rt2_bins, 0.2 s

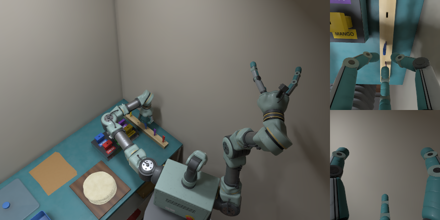R 229 -145 982, 96 21 18, 27 -86 -44, 142, tips 0 -82 147, 71 41 147, -71 41 147. L 472 419 142, 0 0 -100, 98 20 0, 27, tips 0 22 147, 18 -10 147, -19 -10 147. Base. Camera -511 -8 1533, 62 19 -76, 37 -93 7

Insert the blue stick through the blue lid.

0 128 128 128 128 128 128 0 128 128 128 128 128 128 128 128 128 128 128 127 128 128 128 210 128 128 128 127 127 128 129 128 128 128 128 128
